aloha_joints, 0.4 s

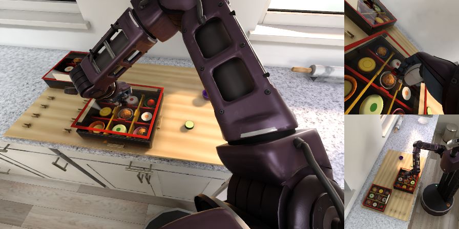R joints 119 14 -133 104 79 -71 128, 526 -78 1020, 0 0 -100, 77 -64 0, 8, tips 13 32 103, 19 53 104, 3 53 104, -8 34 56, -18 33 50. Torso joints 705. Base. Camera 116 -41 1420, 53 -32 -79, -52 -85 0
[2.085, 0.246, -2.329, 1.816, 1.373, -1.236, 2.231, 0.10, 0.013, 0.032, 0.103, 0.019, 0.053, 0.104, 0.003, 0.053, 0.104, -0.008, 0.034, 0.056, -0.018, 0.033, 0.050, 0.705, 0.000, 0.000, 0.000]

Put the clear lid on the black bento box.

[2.061, 0.245, -2.337, 1.818, 1.340, -1.222, 2.240, 0.00, 0.014, 0.043, 0.099, 0.019, 0.048, 0.103, 0.004, 0.048, 0.102, -0.008, 0.034, 0.056, -0.017, 0.033, 0.051, 0.705, 0.000, 0.000, 0.000]
